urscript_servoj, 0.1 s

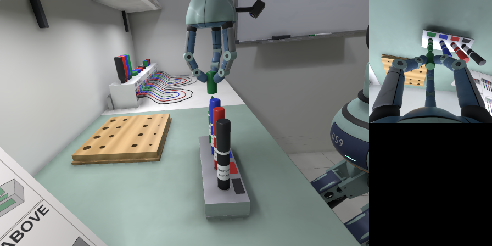R joints -14 9 100 -3 59 -55, 436 106 197, 2 0 -100, 34 94 1, 15, tips 0 -16 146, 13 7 146, -14 8 146. Torso joints 202. Base. Camera 475 514 277, 6 -91 -41, -100 -3 -9
servoj([-0.2429, 0.1625, 1.7520, -0.0524, 1.0275, -0.9559])
rq_move(227)
set_thumb([0.000, -0.016, 0.146])
set_index([0.013, 0.007, 0.146])
set_middle([-0.014, 0.008, 0.146])
set_torso([0.202])
set_base([0.000, 0.000, 0.0000])

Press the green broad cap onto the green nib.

servoj([-0.2423, 0.1746, 1.7720, -0.0553, 0.9924, -0.9534])
rq_move(253)
set_thumb([0.000, -0.008, 0.142])
set_index([0.003, 0.001, 0.141])
set_middle([-0.004, 0.002, 0.140])
